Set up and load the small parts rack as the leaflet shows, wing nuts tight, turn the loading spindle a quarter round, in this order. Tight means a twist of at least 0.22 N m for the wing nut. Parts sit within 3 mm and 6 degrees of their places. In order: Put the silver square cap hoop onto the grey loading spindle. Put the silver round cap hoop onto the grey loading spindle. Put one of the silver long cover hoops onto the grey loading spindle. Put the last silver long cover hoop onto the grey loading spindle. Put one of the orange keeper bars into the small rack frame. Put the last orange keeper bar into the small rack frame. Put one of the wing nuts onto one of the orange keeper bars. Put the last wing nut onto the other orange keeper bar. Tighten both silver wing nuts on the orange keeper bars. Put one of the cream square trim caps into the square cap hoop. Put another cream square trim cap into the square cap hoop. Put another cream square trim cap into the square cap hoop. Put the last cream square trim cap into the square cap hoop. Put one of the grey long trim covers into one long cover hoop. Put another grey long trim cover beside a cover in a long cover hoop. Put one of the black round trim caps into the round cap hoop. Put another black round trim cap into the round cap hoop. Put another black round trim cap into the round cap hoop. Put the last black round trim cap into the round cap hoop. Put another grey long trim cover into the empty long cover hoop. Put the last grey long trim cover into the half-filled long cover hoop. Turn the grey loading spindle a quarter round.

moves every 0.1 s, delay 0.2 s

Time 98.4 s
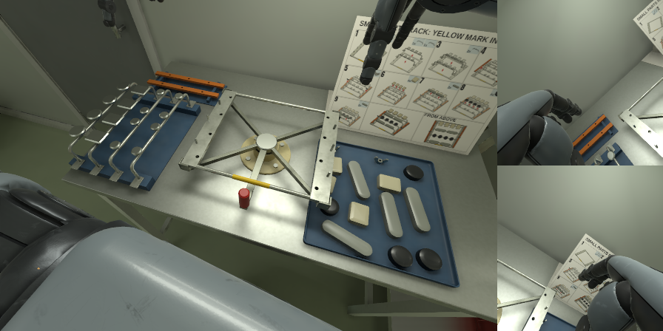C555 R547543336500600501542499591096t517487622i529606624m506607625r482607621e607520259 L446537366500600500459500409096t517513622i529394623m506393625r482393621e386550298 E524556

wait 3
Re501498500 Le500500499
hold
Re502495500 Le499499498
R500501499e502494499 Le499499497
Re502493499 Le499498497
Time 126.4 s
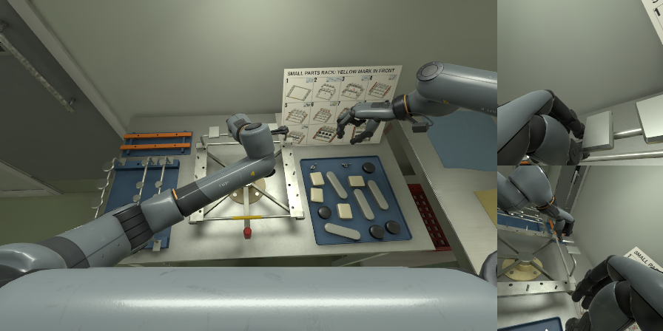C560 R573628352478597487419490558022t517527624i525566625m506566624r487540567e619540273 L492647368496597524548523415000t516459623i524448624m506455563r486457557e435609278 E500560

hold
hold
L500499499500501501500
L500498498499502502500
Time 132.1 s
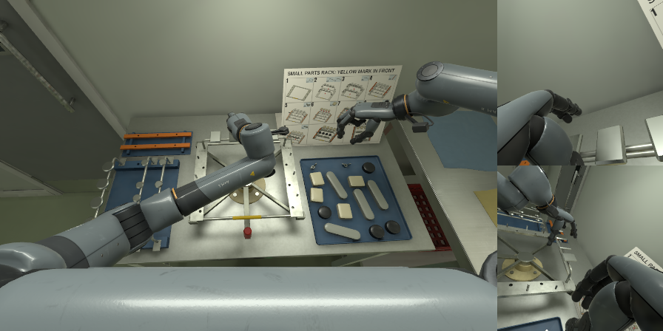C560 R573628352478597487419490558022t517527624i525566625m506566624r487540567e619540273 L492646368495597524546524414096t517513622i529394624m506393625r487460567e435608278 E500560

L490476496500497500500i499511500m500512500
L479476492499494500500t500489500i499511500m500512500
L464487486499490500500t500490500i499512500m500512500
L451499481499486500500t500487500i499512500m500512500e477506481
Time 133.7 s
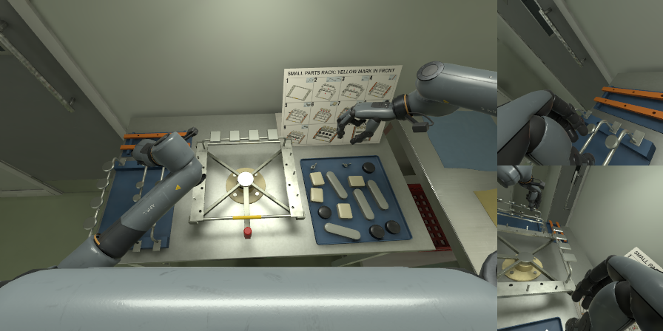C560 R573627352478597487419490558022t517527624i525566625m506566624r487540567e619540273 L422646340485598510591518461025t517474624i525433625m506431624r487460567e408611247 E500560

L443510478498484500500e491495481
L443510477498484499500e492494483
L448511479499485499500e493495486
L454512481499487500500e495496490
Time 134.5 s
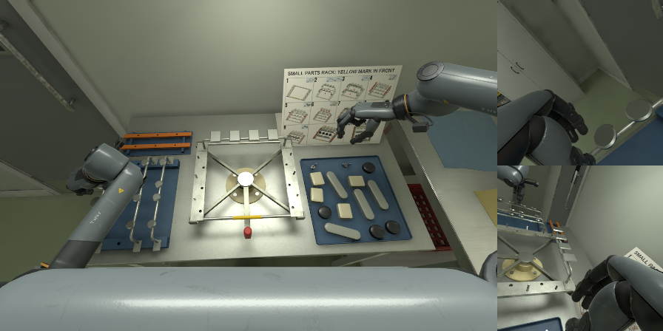C560 R573627352478597487419490558022t517527624i525566625m506566624r487540567e619540273 L378655322487599499599513502026t517475624i525432624m506432625r487460567e401607233 E500560

hold
hold
L500504501
L500509501
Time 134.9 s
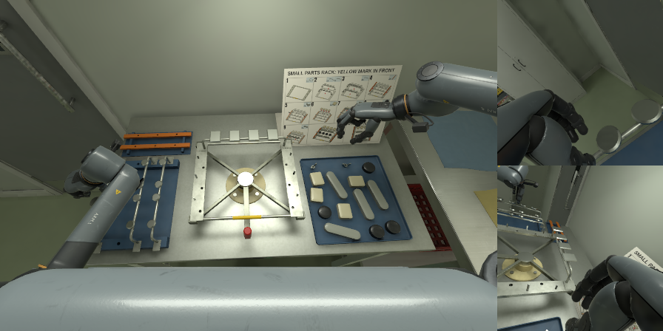C560 R573627352478597487419490558022t517527624i525566625m506566624r487540567e619540273 L376656321486599499599514504026t517475624i525432624m506432625r487460567e401606232 E500560

L501513500
L501515500
L500516500
L500516500
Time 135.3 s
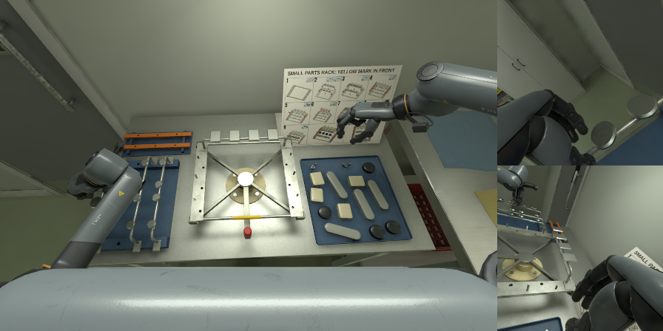C560 R573627352478597487419490558022t517527624i525566625m506566624r487540567e619540273 L376660322486599499599514503026t517475624i525432624m506432625r487460567e402607232 E500560

L500513499
L500510500
L500505500
hold
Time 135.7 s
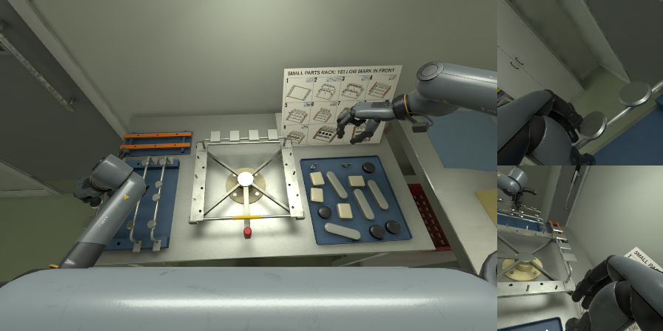C560 R573627352478597487419490558022t517527624i525566625m506566624r487540567e619540273 L376666322486599499599514503026t517475624i525432624m506432625r487460567e403608233 E500560

hold
Lt500494499i500504500m500505500
L500500500
Lt500494500i500504500m500505500
Lt500496500i500504500m500505500
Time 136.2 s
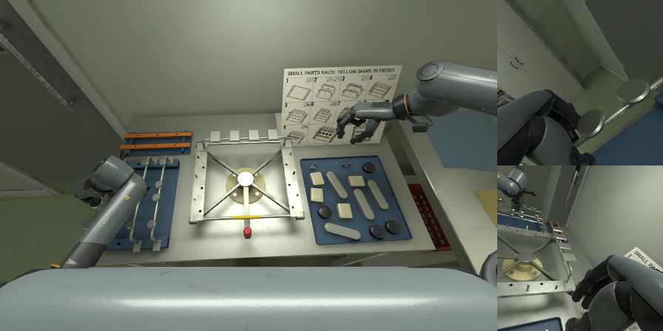C560 R573627352478597487419490558022t517527624i525566625m506566624r487540567e619540273 L376667322486599499599514503022t517472624i525433624m506434625r487460567e403608233 E500560

Lt500497500i500504500m500505500
Lt500496500i500504500m500505500
Lt500496500i500504500m500505500
Lt500496500i500504500m500505500
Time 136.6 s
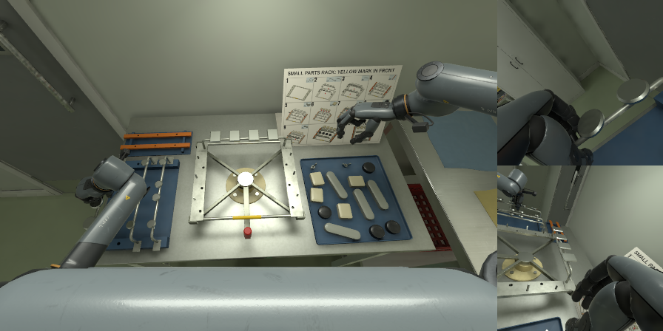C560 R573627352478597487419490558022t517527624i525566625m506566624r487540567e619540273 L376667322486599499599514503011t517467623i525438624m506441625r487460567e403608233 E500560

Lt500496500i500505500m500505500
Lt500496500i500505500m500505500
Lt500496500i500505500
Lm500501499
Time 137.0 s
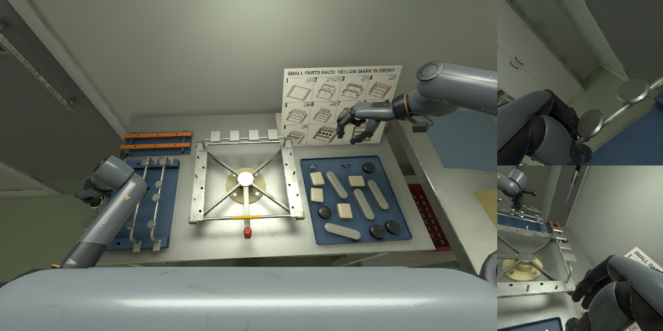C560 R573627352478597487419490558022t517527624i525566625m506566624r487540567e619540273 L376667322486599499599514503001t517462624i524443625m506446625r487460567e403608233 E500560

L500497500t500495498i500502499m500502498r500500499
L500493500t501488495i500505497m500505496r500500497
L500484500t502482492i499508496m500509495
L501474499m500508496r500500497e494495498
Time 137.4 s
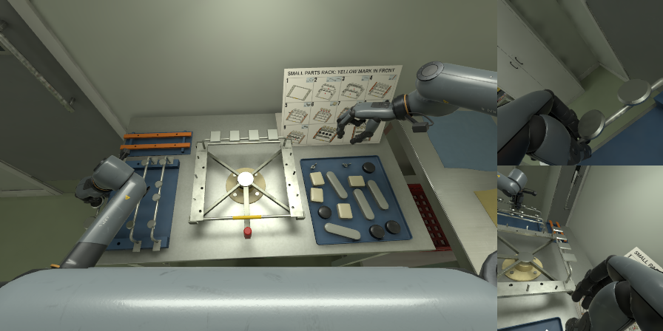C560 R573627352478597487419490558022t517527624i525566625m506566624r487540567e619540273 L376667322486599499599514503000t517460623i524446625m506448624r487460567e403608233 E500560

L507466500500502500500t501491496i500505498m500505498r500500497e492494497
L518461501499506500500t501490496i500506498m500505498r500500497
L531462501499512499500t502488495i499507497m500506497r500500497
L544466502499517499500t502486494i499508497m500507497r500500497
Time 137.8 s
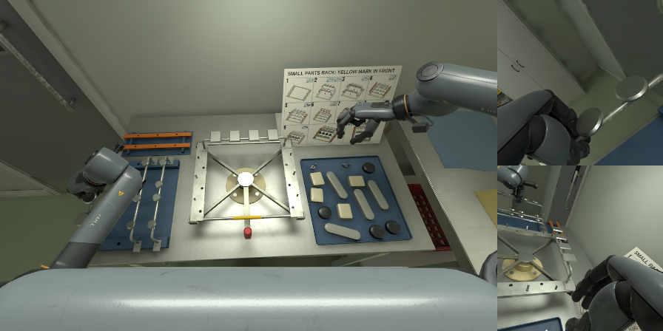C560 R573628352478597487419490558022t517527624i525566625m506566624r487540567e619540273 L379655322486599500599514501000t517457622i524447624m506450623r487460563e401606232 E500560

L553473503499520499500m500507496e497498498
L558476503499521499500r500499497e497498502
L558480504499522499500e499500506
L558482504498522499500r500499498e501502510
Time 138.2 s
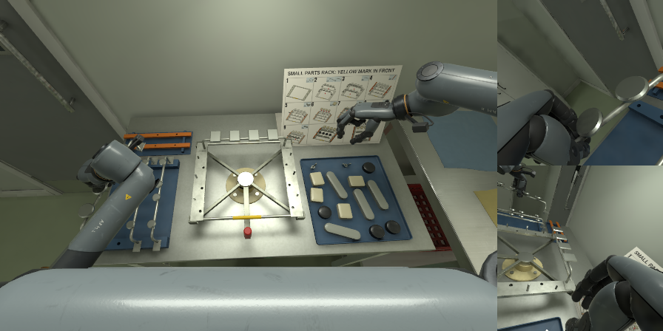C560 R573627352478597487419490558022t517527624i525566625m506566624r487540567e619540273 L398642323488599502596512475000t517457622i524447624m506451623r487460560e400605230 E500560

L560484504498523499500r500499498e502503514
L561486504499523499500e504504518
L562491504499523499500r500499499e506505520
L563497504498523499500e509506522
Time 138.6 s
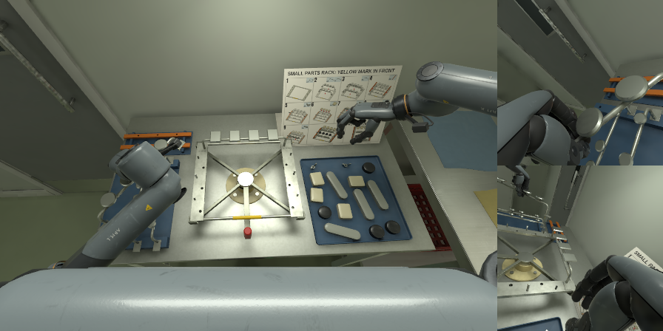C560 R573628352478597487419490558022t517527624i525566625m506566624r487540567e619540273 L424635324489599503583511445000t517457622i524447624m506451623r487458557e400606234 E500560

L562502504498523499500e511507523
L562504504498524499500t502486495e513507523
L563505504498524499500m500507496e516507524
L563505504499523499500e518506526
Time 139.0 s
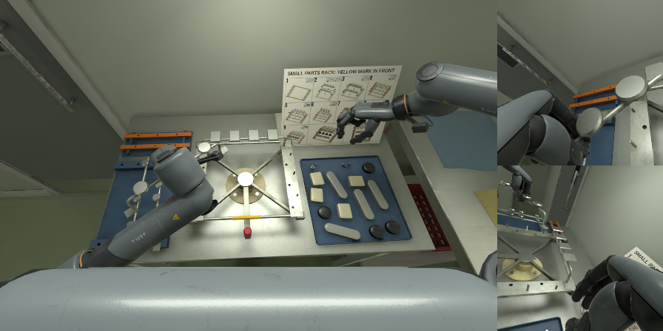C560 R573628352478597487419490558022t517527624i525566625m506566624r487540567e619540273 L450634326490599504560509420000t517457622i524447624m506451623r486457556e404608243 E500560

L563505504499524499500e520505527
L563505504498524499500e522504527
L557509504499521500500e521503524
L548515503499518500500m500508496e518501518
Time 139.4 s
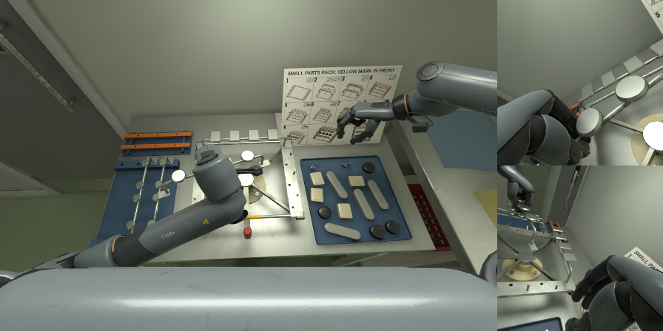C560 R573627352478597487419490558022t517527624i525566625m506566624r487540567e619540273 L477636327492600505529507405000t517457622i524447624m506451623r486457556e411611254 E500560

L533518502499513499500e511501510
L517517501e505501503
L506513501500502499500
L501506500m500507496
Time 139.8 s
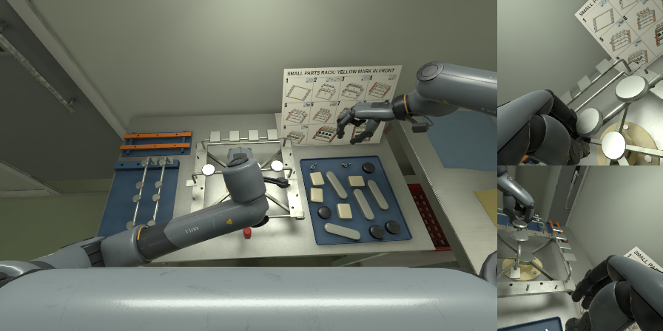C560 R573628352478597487419490558022t517527624i525566625m506566624r487540567e619540272 L494643328492600505507505400000t517457622i524447624m506451623r486457556e419612262 E500560

hold
hold
hold
L500503499504502498500
L500507498506504496500
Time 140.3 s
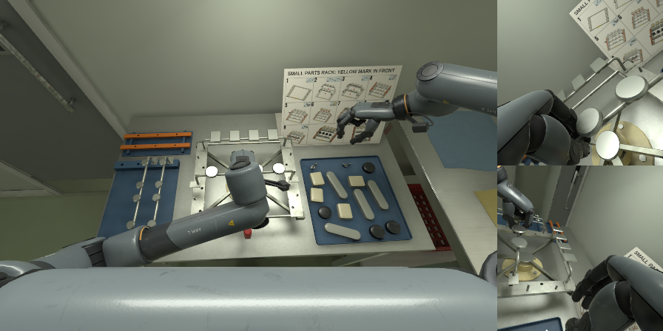C560 R573627352478597487419490558022t517527624i525566625m506566624r487540567e619540273 L495645329493600505506505400000t517457622i524447624m506451623r486457556e419612262 E500560

L500509498505503497500
L500507499
L500504500
hold
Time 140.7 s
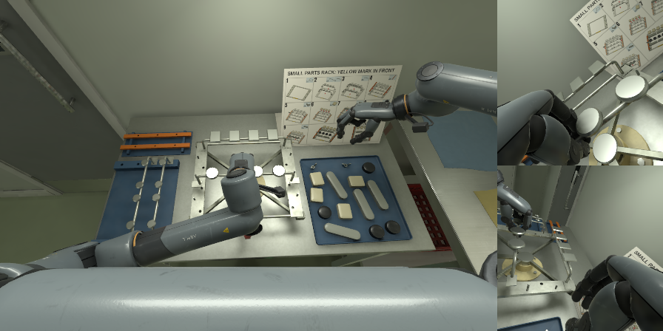C560 R573627352478597487419490558022t517527624i525566625m506566624r487540567e619540273 L495648328497599511503511401000t517457622i524447624m506451623r486457556e416612260 E500560

hold
hold
L499501499
L499504499
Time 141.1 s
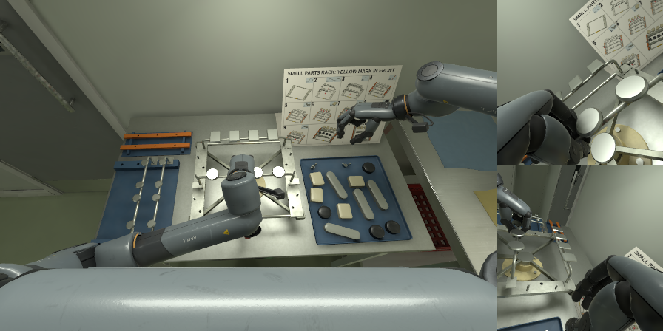C560 R573628352478597487419490558022t517527624i525566625m506566624r487540567e619540272 L495649328497599511503511401000t517457622i524447624m506451623r486457556e415612259 E500560

L499506499
L500506499
L500507500
L500508500
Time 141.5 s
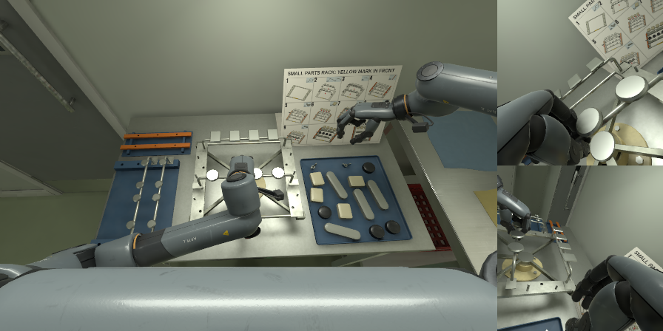C560 R573627352478597487419490558022t517527624i525566625m506566624r487540567e619540273 L495651328497599511503511401000t517457622i524447624m506451623r486457556e416612259 E500560

L500507500
L500506499
hold
L500501500
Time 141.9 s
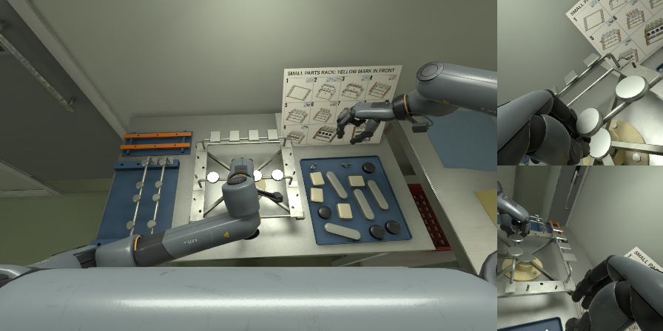C560 R573628352478597487419490558022t517527624i525566625m506566624r487540567e619540273 L495654328497599511503511401000t517457622i524447624m506451623r486457556e416612258 E500560

L500500500
hold
Lt501490496i500506498m500505497
Lt500496499i500502499m500502499
